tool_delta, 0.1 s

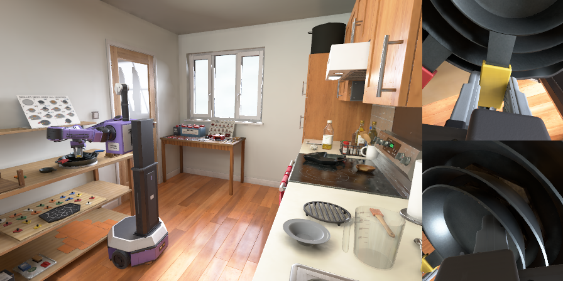R -1169 507 1949, 0 84 -54, 0 54 84, 0. L -1072 469 1791, 1 100 -1, 84 0 54, 31. Base. Camera 574, 0 19 98, 100 0 0

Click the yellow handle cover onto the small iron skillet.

R501506506499500500500 L500499497499501500469 B500500500
